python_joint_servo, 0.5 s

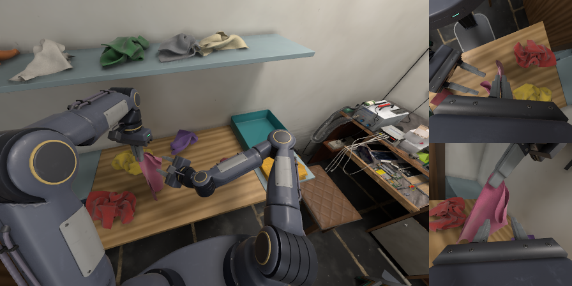R joints 26 75 65 129 13 -58 59, 470 80 1038, 74 62 -26, 65 -56 51, 46. L joints -33 37 -26 75 -8 89 167, 476 149 1100, -23 12 -97, 44 90 0, 2. Torso joints 559. Base. Camera 50 -22 1573, 65 -19 -73, -28 -96 0
right.servo_j([0.445, 1.313, 1.142, 2.246, 0.222, -1.020, 1.028])
right.gripper.move(0.046)
left.servo_j([-0.575, 0.650, -0.450, 1.315, -0.144, 1.553, 2.918])
left.gripper.move(0.002)
torso.move(0.559)
base.move(0.000, 0.000, 0.000)

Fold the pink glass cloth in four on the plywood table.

right.servo_j([0.409, 1.335, 1.130, 2.190, 0.217, -1.005, 1.024])
right.gripper.move(0.043)
left.gripper.move(0.005)
